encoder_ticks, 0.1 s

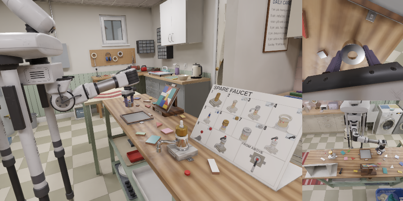R joints -7 102 -98 87 -78 83 140, 605 438 51, 0 0 -100, -74 -68 0, 58. Torso joints 622. Base. Camera 465 -913 439, 22 94 -26, 97 -24 -6
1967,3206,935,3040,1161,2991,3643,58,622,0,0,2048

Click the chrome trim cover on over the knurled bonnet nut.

2021,3236,960,3141,1181,2995,3689,49,622,0,0,2048
